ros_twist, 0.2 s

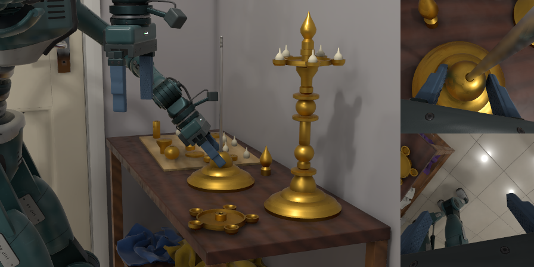R 301 -389 1020, 1 0 -100, -33 -94 -1, 110. L 494 100 783, 63 -13 -76, -17 -98 2, 58. Base. Camera 341 -1462 1199, 6 97 -22, 100 -7 0

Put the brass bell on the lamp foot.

right_twist: {linear: {x: 0.000, y: 0.000, z: 0.000}, angular: {x: 0.00, y: 0.00, z: 0.00}}
right_gripper: {position: 0.110}
left_twist: {linear: {x: 0.000, y: 0.000, z: 0.000}, angular: {x: 0.00, y: 0.00, z: 0.00}}
left_gripper: {position: 0.070}
cmd_vel: {linear: {x: 0.000, y: 0.000}, angular: {z: 0.00}}
